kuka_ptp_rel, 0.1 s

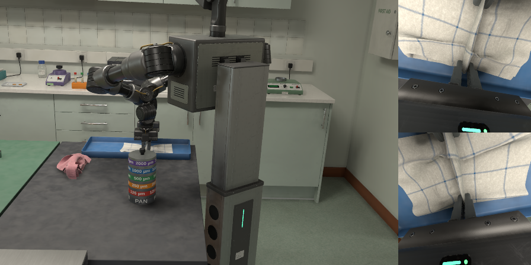R joints 77 -13 -122 55 -57 10 19, 509 38 20, -7 5 -100, 57 82 0, 4. L joints 71 16 -111 103 -65 -27 139, 414 105 20, 7 -5 -100, -57 -82 0, 13. Torso joints 895. Base. Camera -1247 1080 743, 75 -59 -30, -60 -80 5

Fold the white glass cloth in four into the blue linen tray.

R: PTP_REL {A1 1.72, A2 1.68, A3 2.03, A4 4.10, A5 -1.57, A6 -1.13, A7 2.76}
R: GRIP(5.6)
L: PTP_REL {A1 1.74, A2 0.11, A3 0.86, A4 2.38, A5 -1.99, A6 1.06, A7 1.23}
L: GRIP(6.9)
